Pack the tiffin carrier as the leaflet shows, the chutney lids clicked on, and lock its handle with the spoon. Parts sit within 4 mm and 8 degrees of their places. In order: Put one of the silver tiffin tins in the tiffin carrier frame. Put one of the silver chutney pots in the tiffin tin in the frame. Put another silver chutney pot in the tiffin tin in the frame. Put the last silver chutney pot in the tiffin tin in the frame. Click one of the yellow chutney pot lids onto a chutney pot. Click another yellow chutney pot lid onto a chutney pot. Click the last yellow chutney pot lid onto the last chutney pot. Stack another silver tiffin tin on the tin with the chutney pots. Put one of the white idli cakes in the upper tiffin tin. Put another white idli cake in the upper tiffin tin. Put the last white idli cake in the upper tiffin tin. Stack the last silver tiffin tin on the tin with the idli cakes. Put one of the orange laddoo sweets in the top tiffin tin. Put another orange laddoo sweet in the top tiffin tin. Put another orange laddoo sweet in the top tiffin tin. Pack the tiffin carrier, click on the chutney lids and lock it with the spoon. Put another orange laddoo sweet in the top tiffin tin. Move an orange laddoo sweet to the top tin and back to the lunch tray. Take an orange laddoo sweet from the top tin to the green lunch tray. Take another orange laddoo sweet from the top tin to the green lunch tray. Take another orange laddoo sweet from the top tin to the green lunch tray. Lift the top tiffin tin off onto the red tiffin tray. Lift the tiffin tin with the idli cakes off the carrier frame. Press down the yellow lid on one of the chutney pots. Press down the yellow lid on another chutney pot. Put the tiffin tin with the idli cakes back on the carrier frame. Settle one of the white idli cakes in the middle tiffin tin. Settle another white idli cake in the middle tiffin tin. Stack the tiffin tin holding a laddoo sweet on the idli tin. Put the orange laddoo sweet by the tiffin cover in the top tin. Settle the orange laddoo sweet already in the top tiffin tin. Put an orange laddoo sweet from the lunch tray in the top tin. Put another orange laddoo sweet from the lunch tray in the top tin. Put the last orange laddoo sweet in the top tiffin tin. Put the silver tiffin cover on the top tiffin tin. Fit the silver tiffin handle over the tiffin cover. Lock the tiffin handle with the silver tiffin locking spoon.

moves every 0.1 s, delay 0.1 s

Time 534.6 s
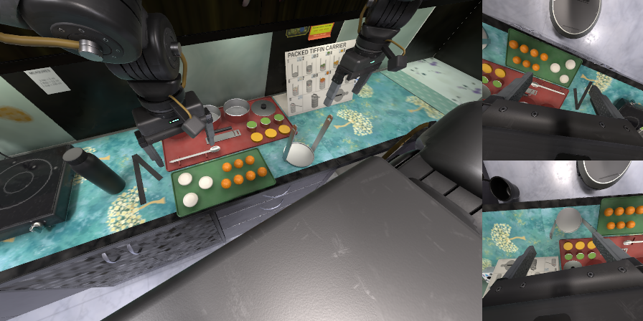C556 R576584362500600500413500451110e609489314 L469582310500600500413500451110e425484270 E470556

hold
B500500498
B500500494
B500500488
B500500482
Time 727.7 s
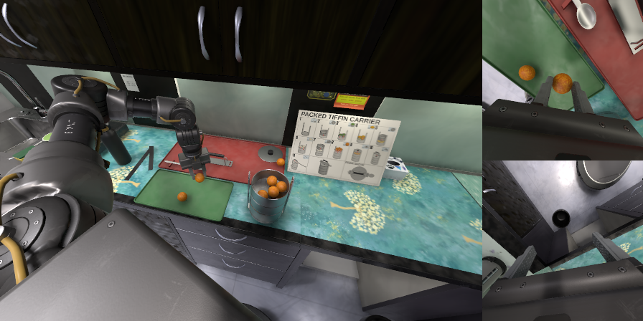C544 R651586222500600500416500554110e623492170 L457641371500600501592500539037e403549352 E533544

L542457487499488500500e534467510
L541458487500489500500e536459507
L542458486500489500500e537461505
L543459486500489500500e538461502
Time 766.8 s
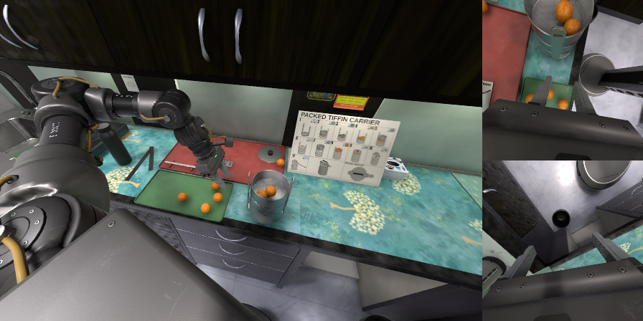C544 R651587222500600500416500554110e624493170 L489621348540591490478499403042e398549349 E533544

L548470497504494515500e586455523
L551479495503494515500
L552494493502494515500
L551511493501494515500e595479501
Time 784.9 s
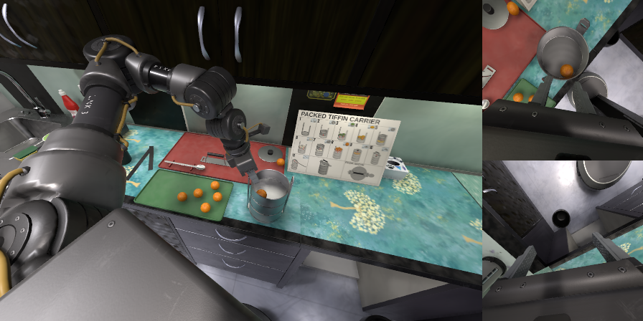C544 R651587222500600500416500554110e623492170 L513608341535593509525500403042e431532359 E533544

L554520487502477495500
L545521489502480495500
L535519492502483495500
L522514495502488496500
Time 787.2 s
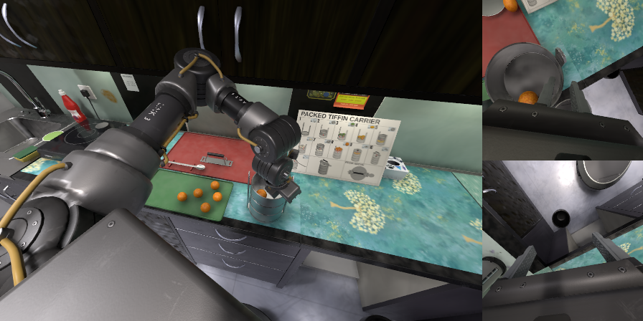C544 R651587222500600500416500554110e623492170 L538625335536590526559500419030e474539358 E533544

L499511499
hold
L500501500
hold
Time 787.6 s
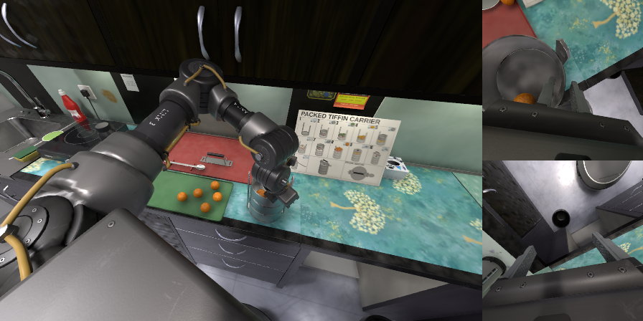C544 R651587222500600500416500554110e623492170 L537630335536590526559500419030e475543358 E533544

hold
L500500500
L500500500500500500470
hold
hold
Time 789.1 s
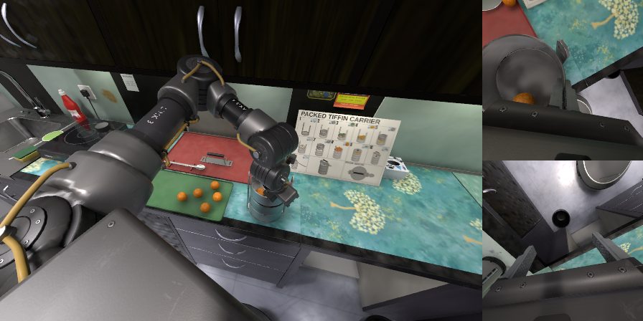C544 R651587222500600500416500554110e623492170 L536627335536590526559500419004e474541358 E533544

L500470500e497470495
L500465500e496459491
L500463500e495456489
L500463499e493462489
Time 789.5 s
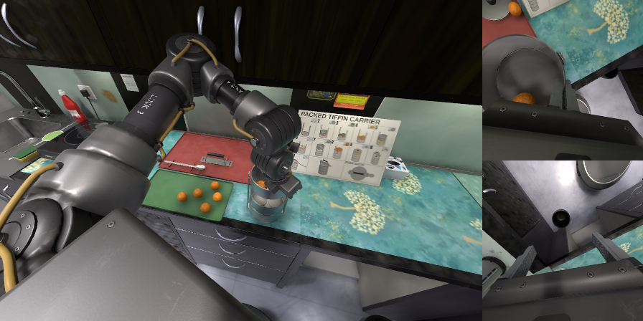C544 R651587222500600500416500554110e623492170 L537616335536590526559500419004e473531356 E533544

L500463499e491469491
L496468503e486477494
L491475510e478484498
L484484519e469493503
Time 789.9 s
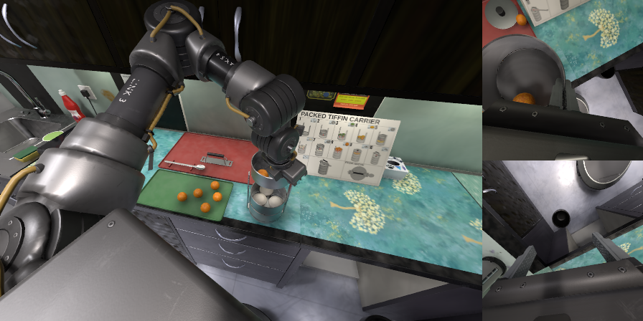C544 R651587222500600500416500554110e623492171 L536603335536590526559500419004e469518353 E533544

L477490527
L473494532
L470497533
L470498533
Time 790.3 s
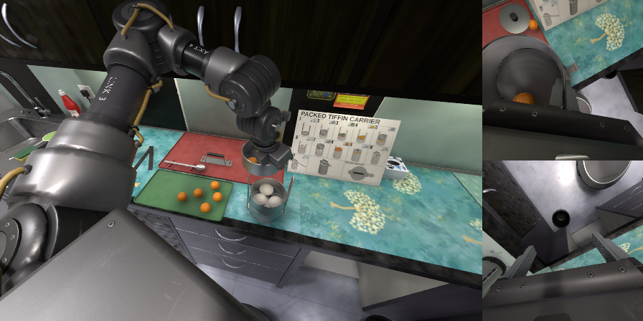C544 R651587222500600500416500554110e623492170 L527599345536590526559500419004e454518355 E533544

L471498533
L471499533e457510500
L471499533e460510498
L473499531e464509497
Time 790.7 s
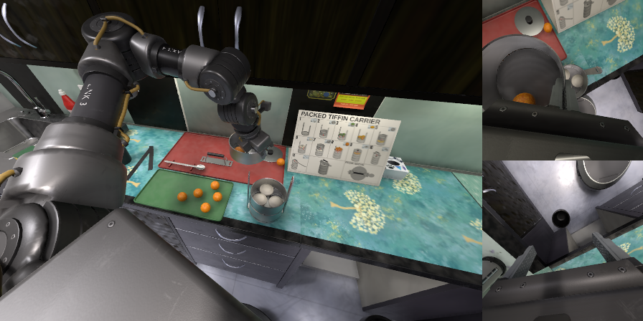C544 R651587222500600500416500554110e623492170 L516599358536590525559500419004e437523357 E533544

L476499527e469510497
L482500520e479506497
L489500512
L496499506
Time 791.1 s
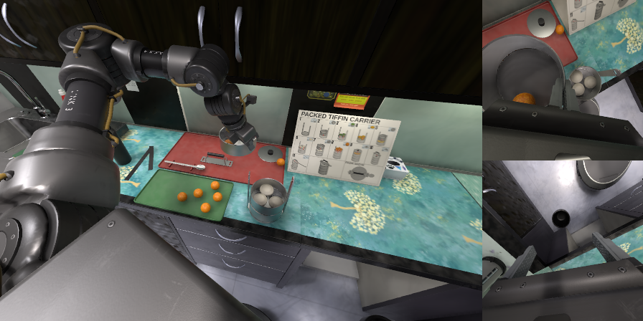C544 R651587222500600500416500554110e623492170 L508599368536590526559499419004e424526355 E533544

hold
hold
hold
hold
L500502500
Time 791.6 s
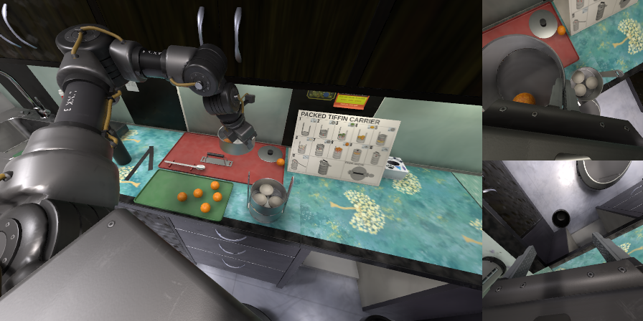C544 R651587222500600500416500554110e623492170 L507599369536590526559500419004e423527355 E533544

L501505502
L503514505
L505523510
L507534514
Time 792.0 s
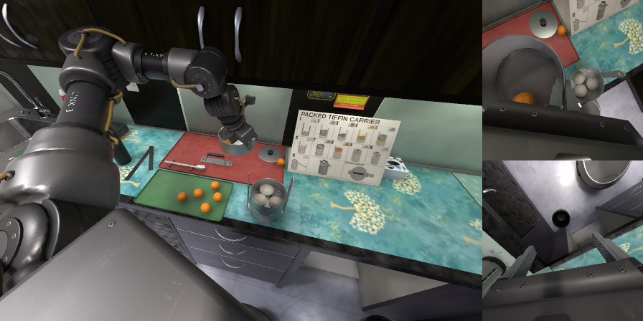C544 R651587222500600500416500554110e623492170 L508601370536590526559500419004e423528356 E533544

L509541517
L510545518
L510546518e516527508
L510545518e517526507
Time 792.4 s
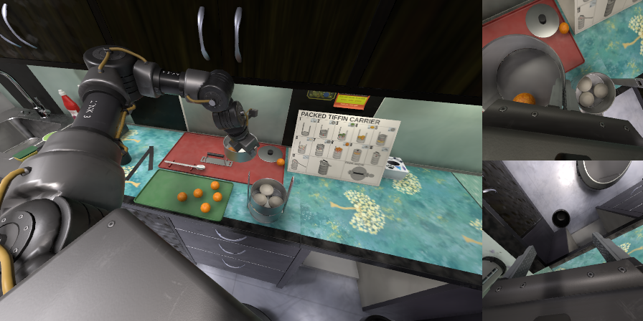C544 R651587222500600500416500554110e623492170 L511616376535590525559500419004e427538359 E533544

L510545518e516527506
L510545518e516527505
L510545518e516528504
L509543518e517526504
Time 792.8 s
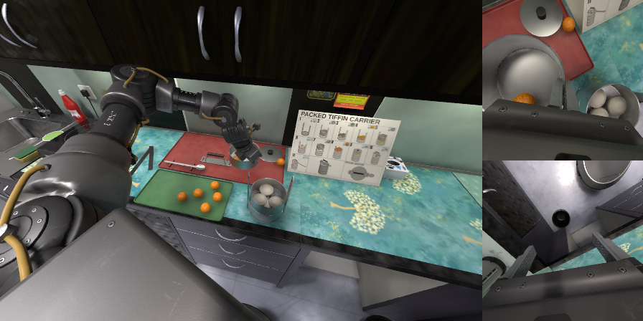C544 R651587222500600500416500554110e623492170 L515633383535590525559500419004e433548362 E533544

L509540515
L506534511
L503528505
L500520501
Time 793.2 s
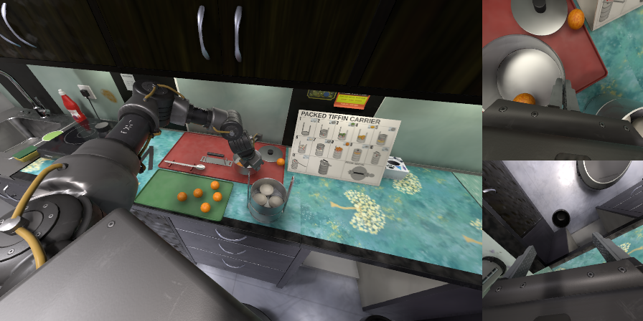C544 R651586222500600500416500554110e623492170 L519649388535590525559500419004e440557362 E533544

L500515499
L500509500
L500505500
hold
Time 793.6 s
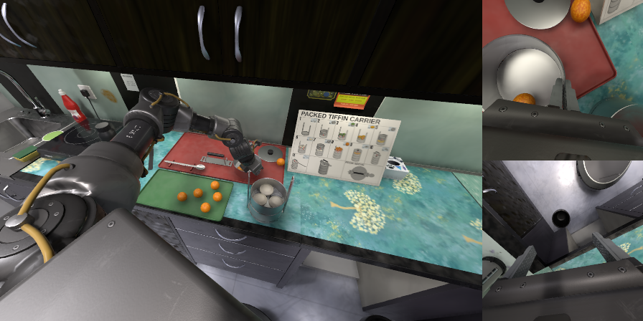C544 R651586222500600500416500554110e623492170 L519656389536590526559500419004e441562362 E533544

hold
hold
L500500500500500500522
hold
hold
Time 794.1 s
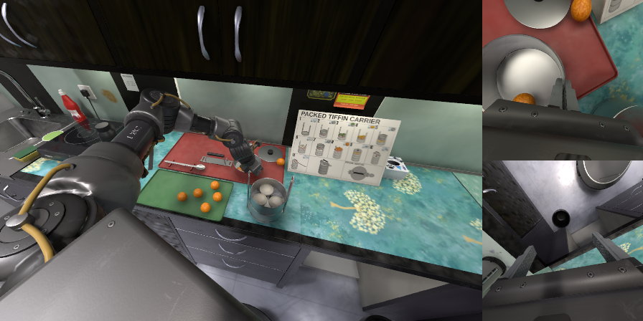C544 R651586222500600500416500554110e623492170 L519657389535590526559500419004e441562362 E533544

hold
hold
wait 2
L499497500
L499492500
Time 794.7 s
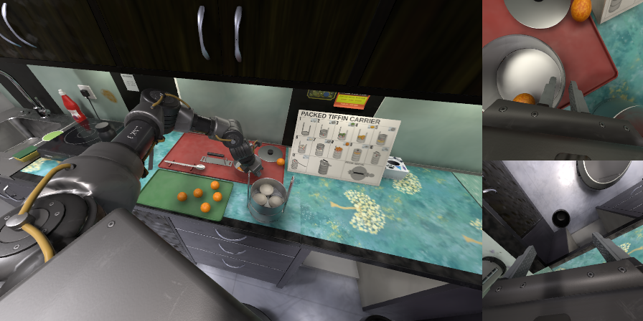C544 R651586222500600500416500554110e623492170 L519657389535590526559500419026e441562362 E533544

L500480500
L501470498
L503463489499502502500
L506462478497505504500
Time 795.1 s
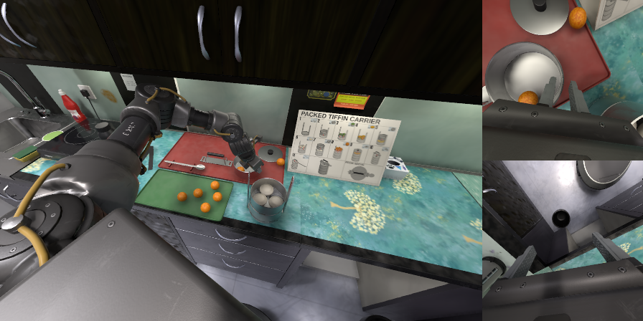C544 R651586222500600500416500554110e623492170 L519649389535590526559500419026e440558362 E533544

L510462465495508506500e513467500
L512464456495512508500
L512468448494516511500
L510474443494519513500
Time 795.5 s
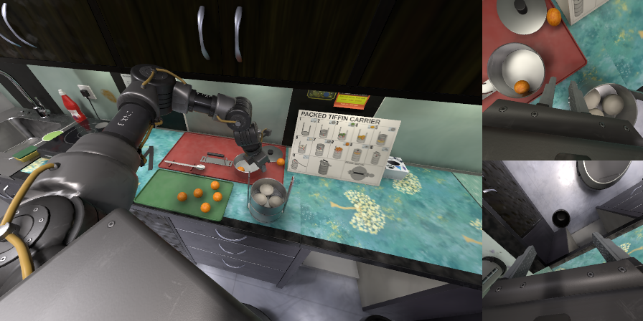C544 R651586222500600500416500554110e623492170 L522634375531594517549500413026e443547363 E533544

L507483439494522514500
L504493436495525515500
L500502437496527515500
L498507440497527514500e544491492
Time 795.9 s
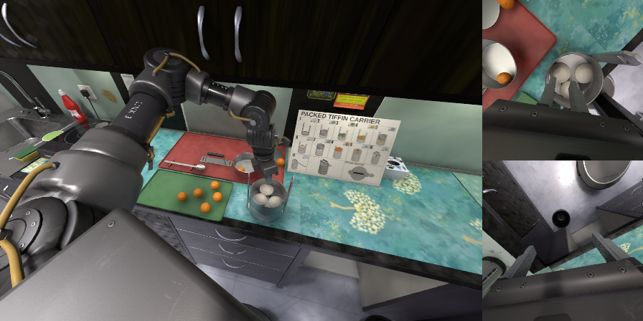C544 R651587222500600500416500554110e623492170 L525629352516599504521501402026e456538361 E533544

L496509449499525512500
L496508458500522510500
L497506473500514507500
L498503485499508504500
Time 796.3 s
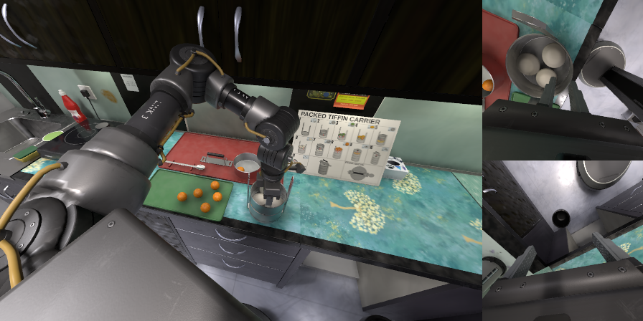C544 R651587222500600500416500554110e623492171 L523632334502600501490501401026e471536358 E533544

L498502494
hold
L500500500500500500500
L500500500
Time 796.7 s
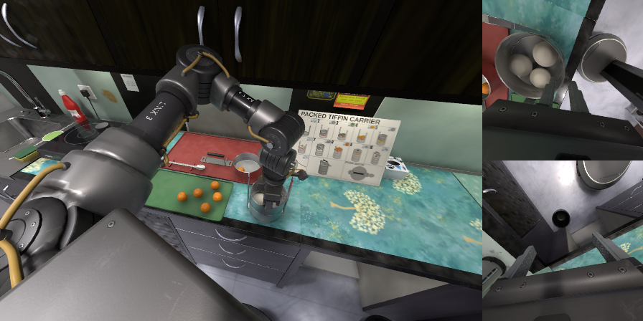C544 R651587222500600500416500554110e623492170 L523632331500600500485500401026e475536357 E533544

hold
L500501500
L500504500
L500509500
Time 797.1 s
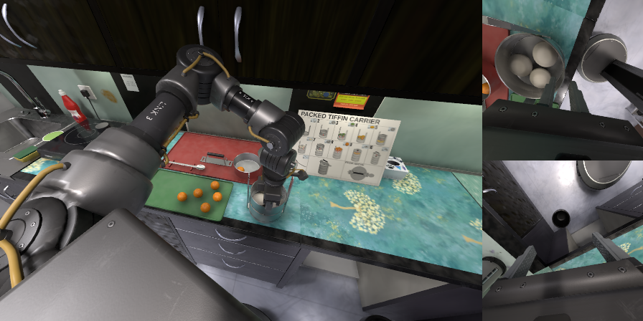C544 R651587222500600500416500554110e623492170 L523633331500600500485500401026e475536357 E533544

L500516499
L500520499
L500522500
L500519500
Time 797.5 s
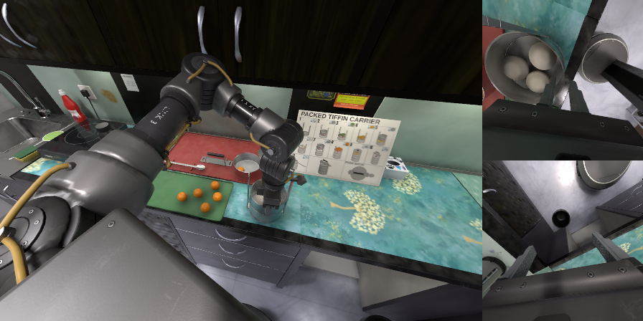C544 R651587222500600500416500554110e623492170 L523639331500600500485500401026e476540357 E533544

L499514500
L500507500
L500502500
hold
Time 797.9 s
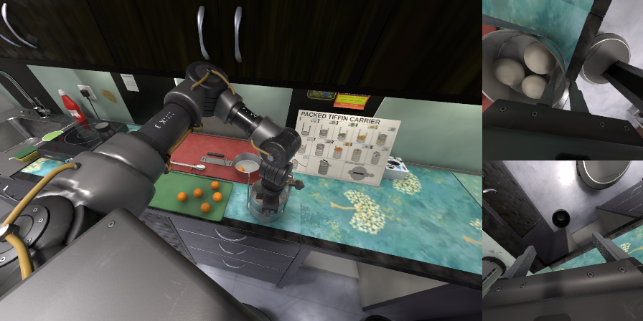C544 R651587222500600500416500554110e623492170 L523644331500600500485500401026e477545358 E533544

hold
L500500500500500500474
hold
hold
hold
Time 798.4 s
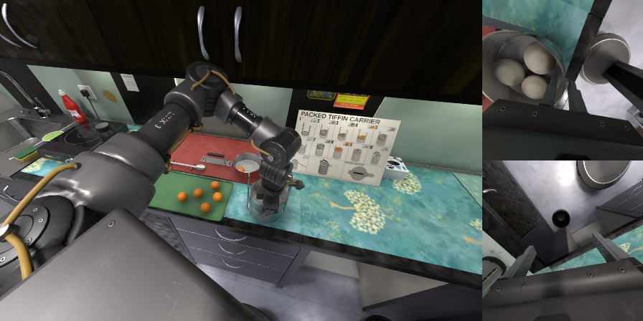C544 R651587222500600500416500554110e623492170 L523644331500600500485500401015e477545358 E533544

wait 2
L500499500
L500497500
L499494500
L498491499
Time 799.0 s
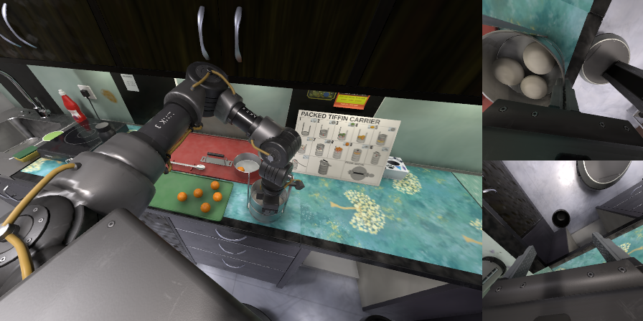C544 R651587222500600500416500554110e623492170 L523643331500600500485500401003e477545358 E533544

L498485499
L499479499
L499471500e496476497
L499466500e495471496
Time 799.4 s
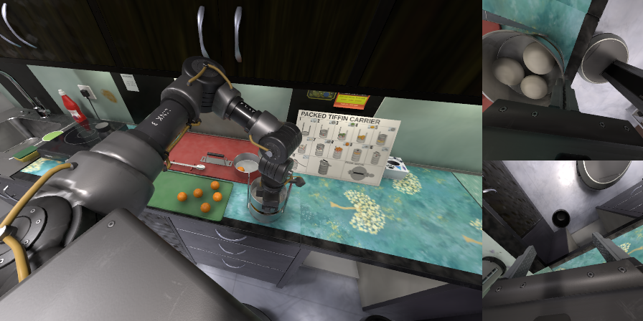C544 R651587222500600500416500554110e623492170 L523638331500600500485500401003e476541358 E533544

L500462500
L500461500
L500461500
L500461500
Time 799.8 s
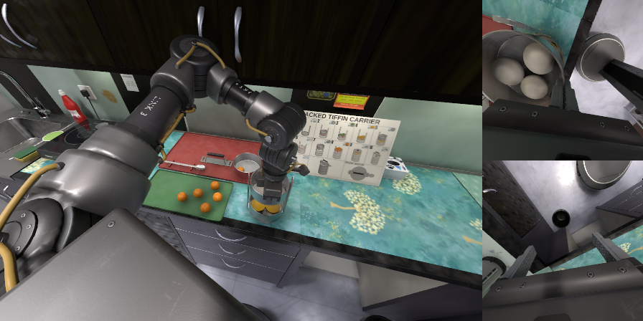C544 R651587222500600500416500554110e623492170 L523625331500600500485500401003e473531356 E533544

L500462500
L500465500e493471491
L500473500e495472490
L500482500e497477490
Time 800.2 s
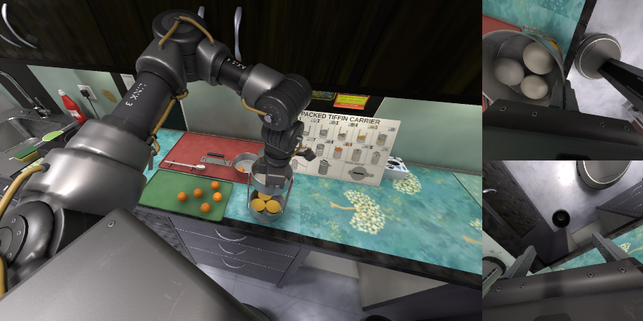C544 R651587222500600500416500554110e623492170 L523611330500600500485500401003e470520354 E533544

L500491500e499486493
hold
hold
hold
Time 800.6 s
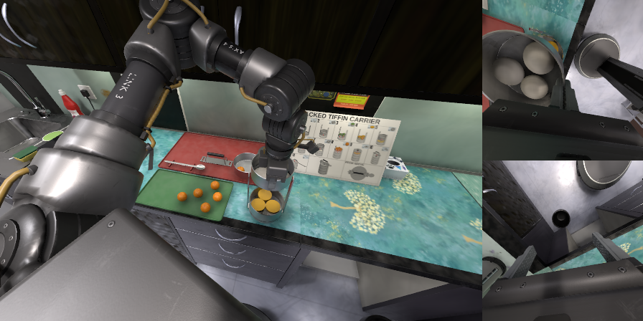C544 R651587222500600500416500554110e623492170 L523606331500600500485500401003e469514351 E533544

hold
L500497499
L500494499
L501486500
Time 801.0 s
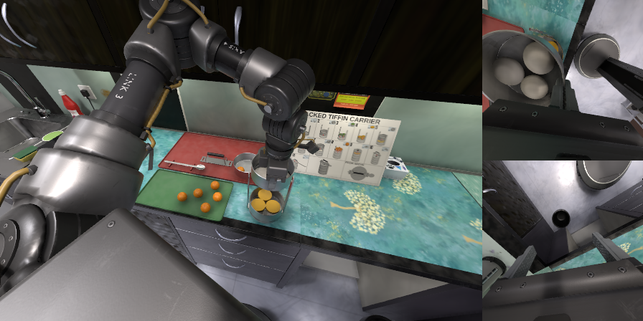C544 R651587222500600500416500554110e623492170 L523606330500600499485499401003e469514351 E533544

L504481501
L515481502501501499500
L526486502501503500500
L538492503501504500500
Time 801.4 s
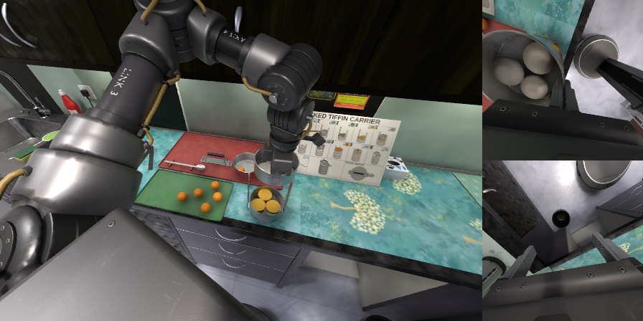C544 R651586222500600500416500554110e623492170 L526600331500600500485500401003e469510349 E533544

L545497505501504500500
L548500505501504500500
L548501506501504500500
L547504505501504499500
